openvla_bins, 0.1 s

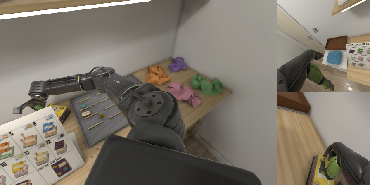R -527 113 673, -1 71 71, -94 -24 23, 5, tips 17 33 106, 18 61 108, 6 43 67, -10 41 60, -22 40 54. L -515 190 -57, 0 71 70, 97 18 -18, 96, tips 15 12 123, 21 -106 124, 4 -106 125, -13 -107 122, -28 -104 102. Base. Head -75 45. Camera 620, 0 -71 -70

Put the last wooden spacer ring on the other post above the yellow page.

128 130 130 127 127 128 2 128 128 128 128 128 128 128 128 128 128 128 128 128 128 128 128 128 128 128 128 128 255 128 128 128 128 128 128 128 128 128 128 128 128 128 128 128 128 128 128 128 128
